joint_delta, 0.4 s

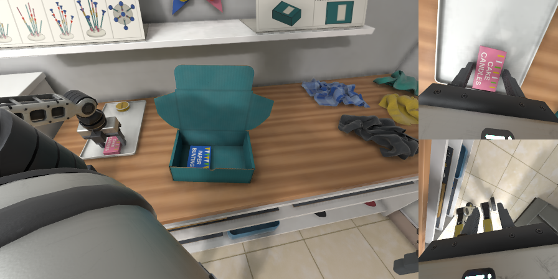R joints 108 52 -117 126 92 -73 72, 348 -190 140, 0 0 -100, -1 -100 0, 40. L joints 102 117 -126 99 72 -57 39, 210 611 20, 14 16 -98, 76 -65 0, 66. Torso joints 406. Base. Head 40 46. Camera 102 52 500, 53 45 -72, 64 -77 0

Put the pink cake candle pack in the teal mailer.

L500500501500500499500493 B500500500
